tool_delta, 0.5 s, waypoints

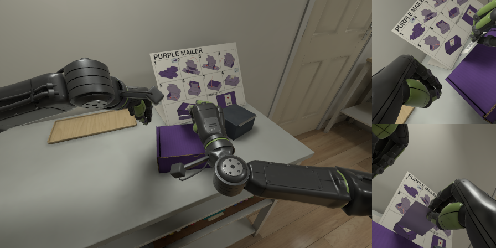R 24 296 429, -20 47 86, -11 -88 46, 0, tips 15 43 124, 20 54 125, 4 53 125, -12 52 121, -28 52 109. L -114 294 403, 4 98 20, -20 20 -96, 0, tips 15 -41 124, 21 -51 126, 4 -50 125, -12 -51 122, -28 -53 109. Base. Head 13 37. Camera 462, 0 61 79, 100 0 0

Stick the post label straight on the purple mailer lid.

R503465499t500506498i500495498m500497498r500500500l500501500 L538475518t501498499i499503499m499500500r500499500l500500500 B500500500 E500500
